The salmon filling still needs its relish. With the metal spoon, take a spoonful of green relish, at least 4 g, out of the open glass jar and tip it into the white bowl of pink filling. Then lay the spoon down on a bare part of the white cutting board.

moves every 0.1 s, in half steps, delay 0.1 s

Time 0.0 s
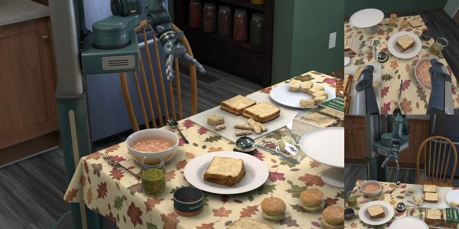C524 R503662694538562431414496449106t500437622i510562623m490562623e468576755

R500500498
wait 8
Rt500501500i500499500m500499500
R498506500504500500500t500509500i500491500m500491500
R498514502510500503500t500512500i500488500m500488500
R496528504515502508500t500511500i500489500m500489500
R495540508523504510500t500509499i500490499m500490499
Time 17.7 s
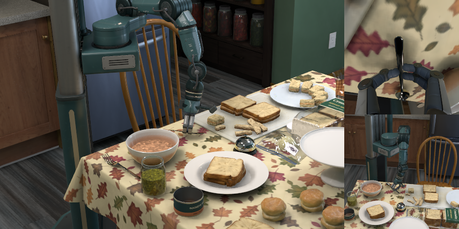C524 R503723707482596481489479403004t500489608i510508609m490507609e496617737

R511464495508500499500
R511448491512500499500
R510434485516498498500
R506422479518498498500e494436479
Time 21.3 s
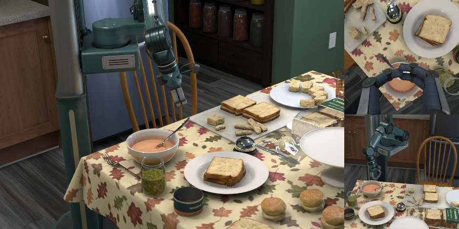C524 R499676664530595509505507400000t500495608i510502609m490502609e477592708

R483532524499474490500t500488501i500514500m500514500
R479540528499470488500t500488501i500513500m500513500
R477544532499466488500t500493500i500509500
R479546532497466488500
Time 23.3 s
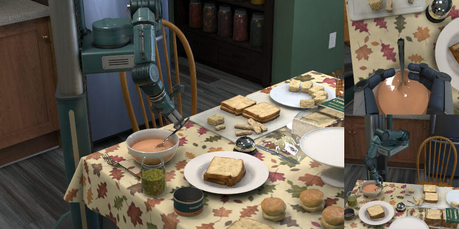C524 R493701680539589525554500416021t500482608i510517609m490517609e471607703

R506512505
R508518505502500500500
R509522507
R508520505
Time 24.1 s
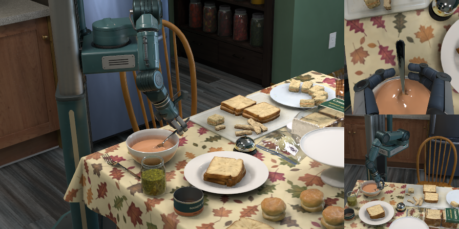C524 R495707681538589525553502415021t500482608i510517609m490517609e473611702

R500500500t500506500i500495500m500496500
R502500500
R502500500m500496501
Rt500503500i500495500m500496500
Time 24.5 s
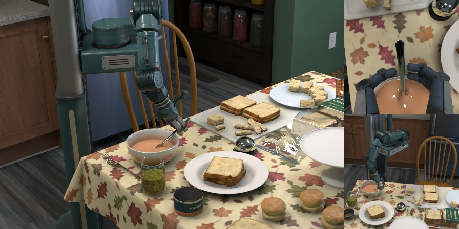C524 R496708681538589525553501415015t500485608i510515609m490515609e473611702

Rt500502500i500495500m500495500
Rt500503500i500495500m500495500
Rt500501500i500498500m500495500
Rt500498500i500501500m500495500
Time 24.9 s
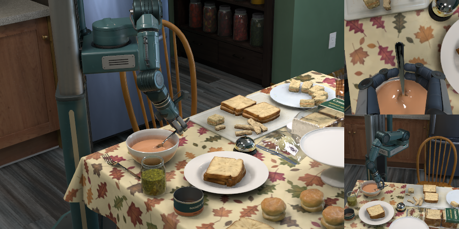C524 R496708681538589525553501415008t500488609i510510609m490510609e473611702

Rt500502498i500498499m500498499
Rt500506496i500495497m500497497
Rt500509494i500493496m500496496
Rt500508496i500494497m500496497
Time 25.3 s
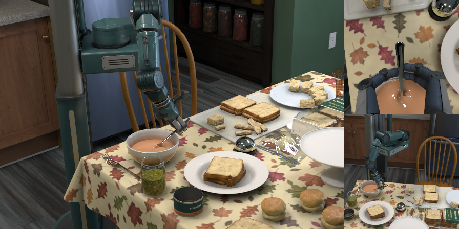C524 R496707681538589525553501415006t500488608i510509609m490508609e473611702

Rt500506497m500496498
Rt500503500i500497499m500498500
Rt500501500i500497499m500499500
hold
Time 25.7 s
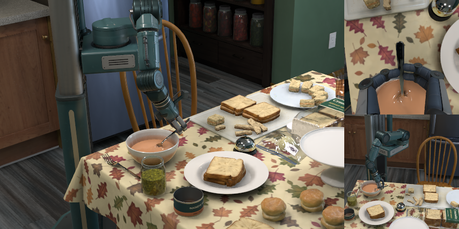C524 R496707681538589525553501415004t500490607i510509609m490508608e473611702

hold
hold
hold
hold
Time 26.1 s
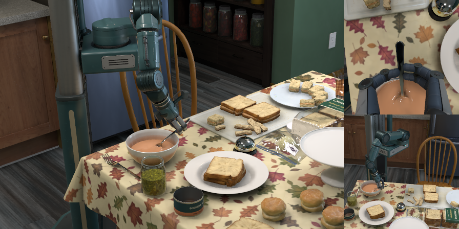C524 R496707681538589525553501415004t500490607i510508609m490508608e473611702

hold
hold
hold
hold
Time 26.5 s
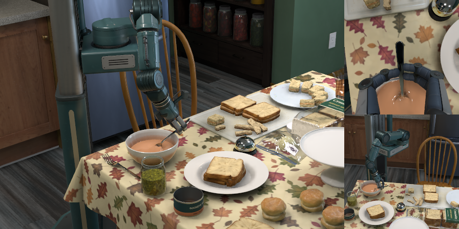C524 R496707681538589525553501415004t500490607i510508609m490508608e473611702

hold
hold
hold
hold
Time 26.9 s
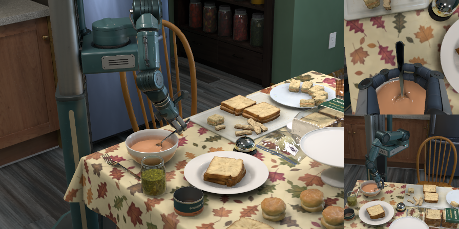C524 R496707681538589525553501415004t500490607i510508609m490508608e473611702

hold
hold
hold
hold
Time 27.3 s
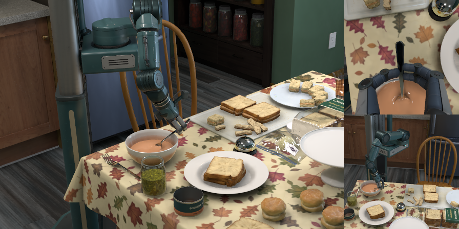C524 R496707681538589525553501415004t500489607i510508609m490508608e473611702

hold
hold
hold
hold
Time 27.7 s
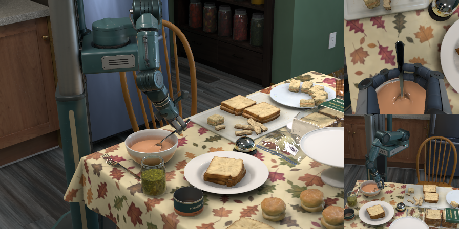C524 R496707681538589525553501415005t500489607i510508609m490508608e473611702

hold
Rt500501500i500496497
hold
hold
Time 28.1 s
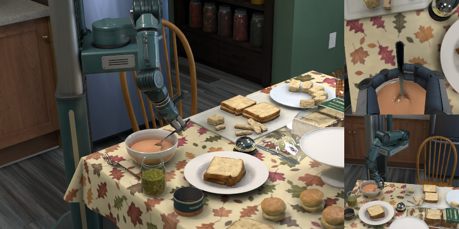C524 R496707681538589525553501415005t500489607i510508609m490508608e473611702

hold
hold
hold
hold
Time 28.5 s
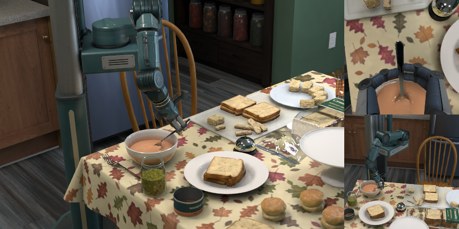C524 R496707681538589525553501415005t500489607i510508609m490508608e473611702

hold
hold
R500498500502500496500
R498494500503500492500
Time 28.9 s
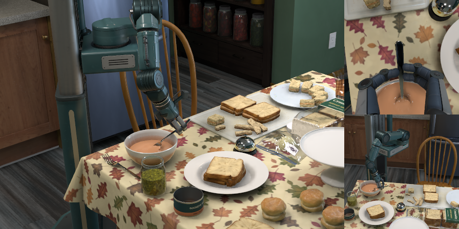C524 R496707681538589525553501415005t500489607i510508609m490508607e473611702

R496490498503502490500
R494484495505504488500
R493480493508504483500t500503499m500500501
R489480491508506481500
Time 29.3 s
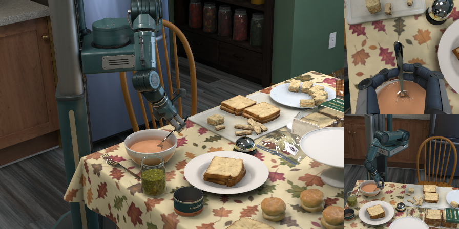C524 R495705681544586527552500415005t500488608i510508608m490508608e471611701

R487478491510508479500
R487478491510506479500m500499500
R487478489510506479500
R487478489510508479500
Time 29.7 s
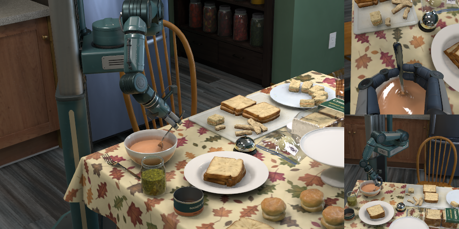C524 R493700679558576530548499412005t500489609i510508608m490508609e465612697

R485478490510508477500
R485480490510508477500e471518489
R485478488510510479500e473518491
R485474490508510481500
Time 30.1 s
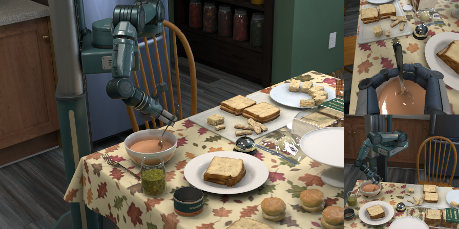C524 R490695676571563532542499409005t500489609i510508608m490508609e459615694

R487474491508510483500
R489476491506510484500
R491476493505510486500
R491476493505510488500
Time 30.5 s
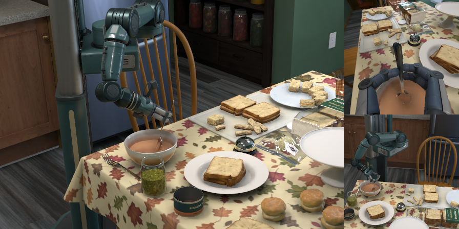C524 R488690674581551529535499406005t500489609i510508608m490508609e453617692

R491476493503510490500t500504498i500497499
R491478493503508490500
R492482495503506492500
R494488497502506496500
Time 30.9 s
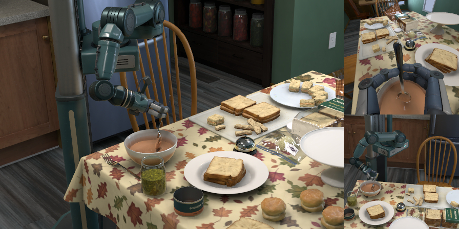C524 R486684672587543525528499404004t500489609i510508608m490508609e450616692

hold
R500498502500500498500
hold
hold
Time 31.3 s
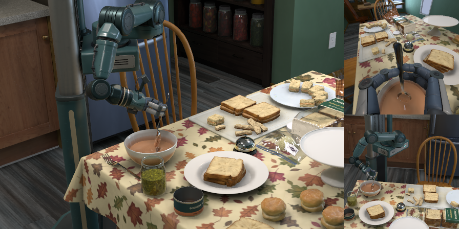C524 R485683671588541523525500403004t500489609i510508608m490508609e449615692

hold
hold
R502500502
hold
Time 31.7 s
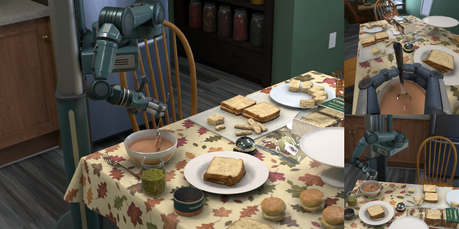C524 R485683671588541523526499403004t500489609i510508608m490508609e449615692

hold
hold
R494502497502500502500
R489506493504498504500
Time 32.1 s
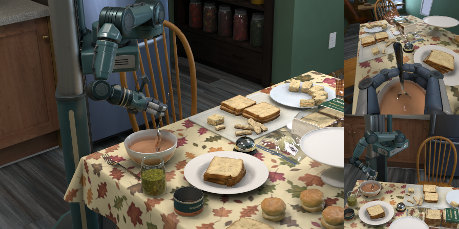C524 R485683671588541523526499403004t500489609i510508608m490508609e449615692

R483510488507496507500
R479514486509496507500i500497500m500498499
R481520488509498507500
R487522493506500505500
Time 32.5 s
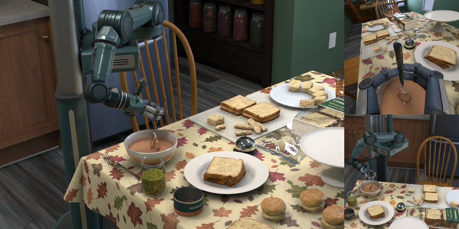C524 R482685669586543527528506404004t500489609i510508609m490508609e448618689

R494524497502500504500
R502520500
R512512503
R520502504
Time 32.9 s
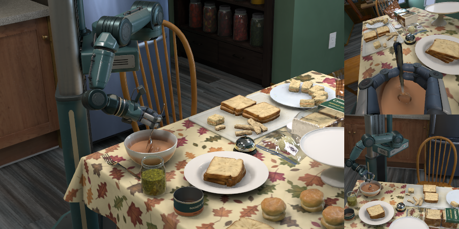C524 R480690668585545529528509404004t500489609i510508609m490508609e448622686

R523496506
R523494506
R522494504500500498500
R522492504
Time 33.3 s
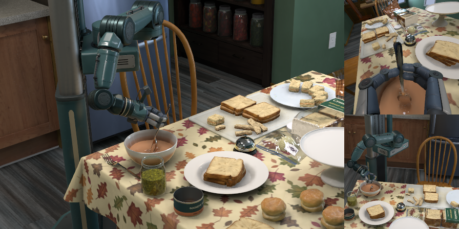C524 R485690669585545529528509404004t500489609i510508609m490508609e450621687

R521488506
R517482506
R512476503
R510472503500500498500
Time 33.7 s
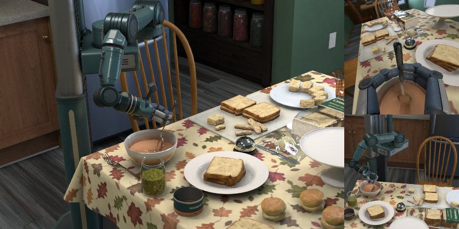C524 R490688669585544529528509404004t500489609i510508609m490508609e453619688

R508472503
R506478503
R502486500
hold
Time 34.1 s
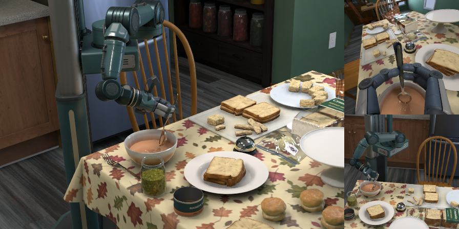C524 R491682670585544529528509404004t500489609i510507609m490508609e454615690

hold
R500500502
hold
hold
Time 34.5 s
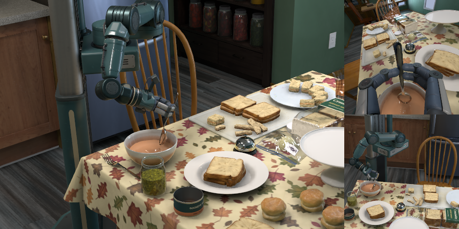C524 R491682669585543529528509404004t500489609i510507609m490508609e454614690

hold
hold
R502504502499500506500
R504508502499500510500
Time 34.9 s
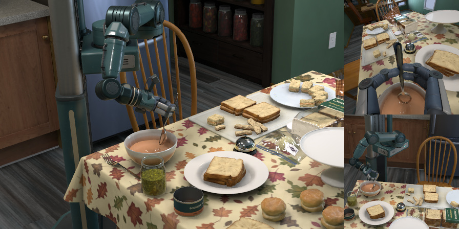C524 R491682669585543529528509404004t500489609i510507609m490508609e454614690

R508516503496500518500
R512526503495500528500
R514532503494500534500
R516534504494500536500
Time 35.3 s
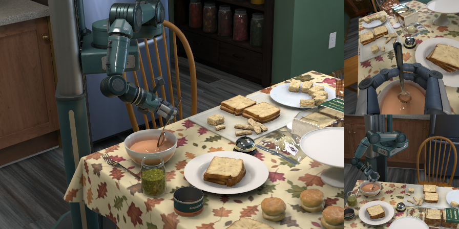C524 R493686670579555528527511404004t500489609i510507609m490508609e458612691

R516534506494500536500e536492518
R516534504494500536500e538496518
R512534503495500532500
R508532501495500528500
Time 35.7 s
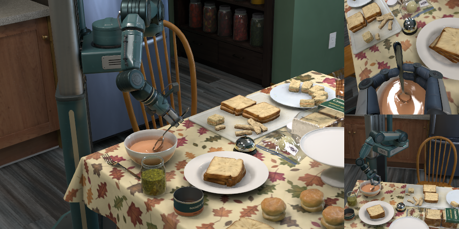C524 R496694670561575526524514404004t500489609i510507609m490508609e466610695

R500528500496500522500
R492524499497500514500
R490520499499500508500
R490516499500500504500
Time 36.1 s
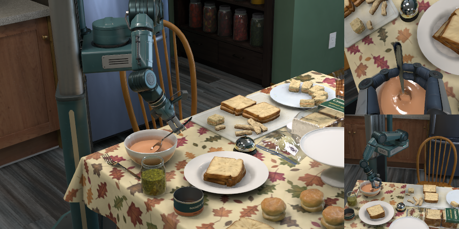C524 R496701670548584523521514403004t500489609i510507609m490508609e470611696

R492508501
R494498501500500496500
R496490500501500488500
R494484499502500484500
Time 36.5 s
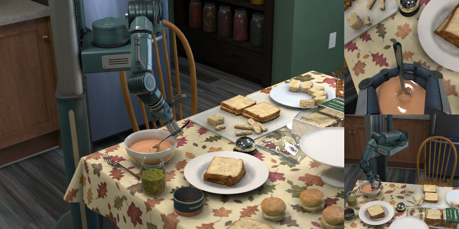C524 R495703670548585524521515403004t500489609i510507609m490508609e469612695

R490482499502500480500
R490480499504500478500
R488480499504500478500
R488482501504500478500
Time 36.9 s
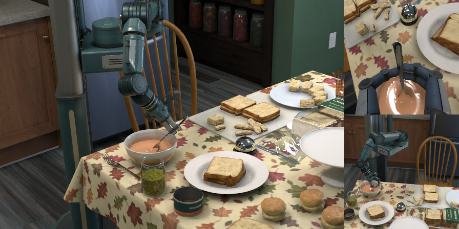C524 R493699670559577525523513404004t500489609i510507609m490508609e465613694

R488482501504500478500
R488482499502500478500
R488482499502500478500
R486484499504500478500
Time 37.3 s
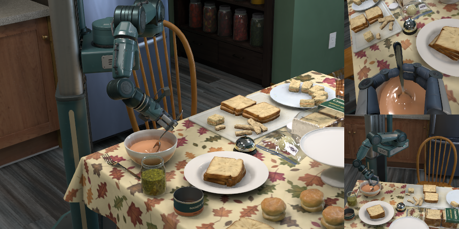C524 R491695669571565527525512404004t500489609i510507609m490508609e459615691

R486484501504500478500
R486484501502500478500
R484486498502500478500
R484488498504500480500
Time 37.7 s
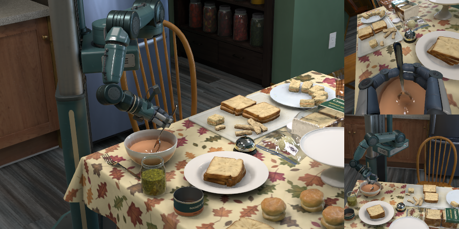C524 R488691669581552528527510404004t500489609i510507609m490508609e454618689

R488488499504500482500
R494488501501500486500
R500490502501500492500
R506490503
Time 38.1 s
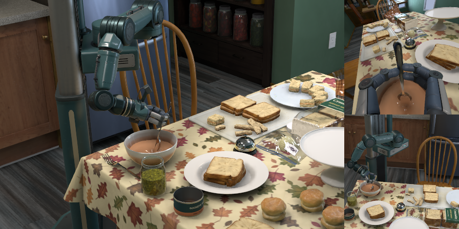C524 R486689668587540529528508404004t500489609i510507609m490508609e450622686

R510490503
R510492505
R510492503
R510488503
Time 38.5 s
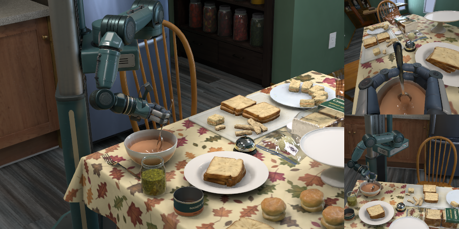C524 R488687669587539529528508404004t500489609i510507609m490508609e451620687

R510484503
R508482503
R506482503
R506484503
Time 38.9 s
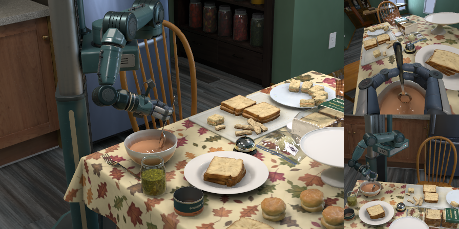C524 R490684669587539529528508404004t500489609i510507609m490508609e452618688

R504488502
hold
hold
hold
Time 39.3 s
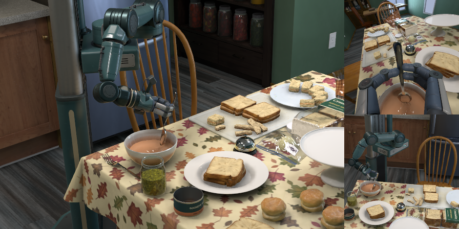C524 R490681669587539529528508404004t500489609i510507609m490508609e453616689

hold
hold
hold
R484502494
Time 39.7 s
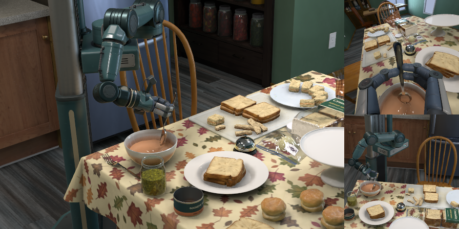C524 R490682669587539529528508404004t500489609i510507609m490508609e453616688

R467504489
R455508483
R452512483
R461520486
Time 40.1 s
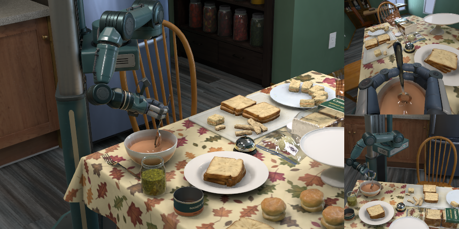C524 R484683667587539529528508404004t500489609i510507609m490508609e449618686

R475528491
R488532497
R500530502
R517518506e512516503
